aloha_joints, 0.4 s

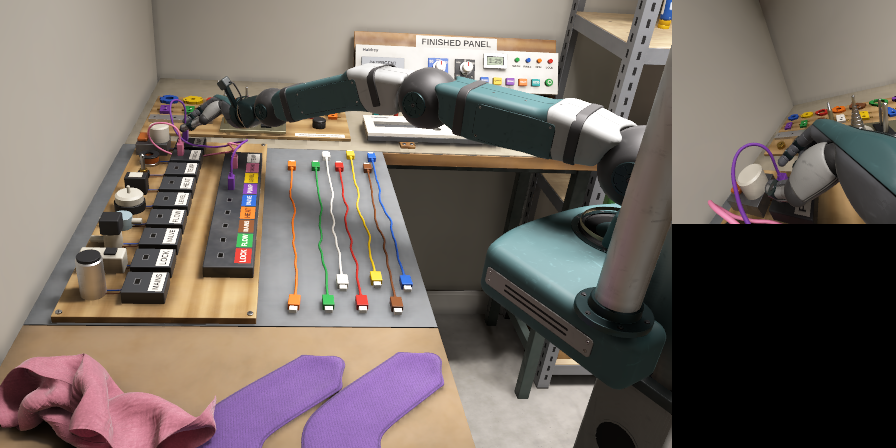R joints -20 82 31 -1 70, 892 345 79, 43 76 -49, 88 -48 3, 13, tips 15 27 124, 15 67 126, 6 44 74. Torso joints 626. Base. Camera -404 806 608, 72 -48 -49, -53 -85 6
[-0.352, 1.429, 0.548, -0.025, 1.227, 0.14, 0.015, 0.027, 0.124, 0.015, 0.067, 0.126, 0.006, 0.044, 0.074, 0.626, 0.000, 0.000, 0.000]

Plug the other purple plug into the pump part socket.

[-0.352, 1.430, 0.548, -0.025, 1.227, 0.04, 0.015, 0.033, 0.124, 0.016, 0.058, 0.125, 0.006, 0.044, 0.074, 0.626, 0.000, 0.000, 0.000]
